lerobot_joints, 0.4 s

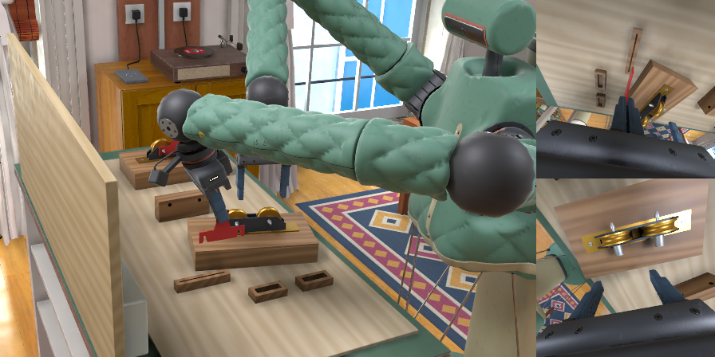R joints 131 12 -117 111 -56 64 -11, 602 128 106, 0 -1 -100, 100 4 0, 80. L joints 125 51 -118 100 127 -96 58, 710 310 153, -33 -8 -94, 24 -97 0, 1. Torso joints 484. Camera 856 1443 740, -18 -89 -41, -98 18 5
{"right_j1.pos": 130.9, "right_j2.pos": 11.7, "right_j3.pos": -117.4, "right_j4.pos": 111.0, "right_j5.pos": -55.7, "right_j6.pos": 64.0, "right_j7.pos": -11.0, "right_grip.pos": 73, "left_j1.pos": 124.5, "left_j2.pos": 50.8, "left_j3.pos": -118.2, "left_j4.pos": 100.5, "left_j5.pos": 126.7, "left_j6.pos": -96.5, "left_j7.pos": 58.1, "left_grip.pos": 1, "t1.pos": 484.4}

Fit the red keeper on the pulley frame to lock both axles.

{"right_j1.pos": 133.1, "right_j2.pos": 21.1, "right_j3.pos": -119.9, "right_j4.pos": 116.4, "right_j5.pos": -56.9, "right_j6.pos": 66.2, "right_j7.pos": -15.0, "right_grip.pos": 100, "left_j1.pos": 125.6, "left_j2.pos": 48.1, "left_j3.pos": -115.8, "left_j4.pos": 108.2, "left_j5.pos": 129.2, "left_j6.pos": -95.3, "left_j7.pos": 59.2, "left_grip.pos": 0, "t1.pos": 485.0}
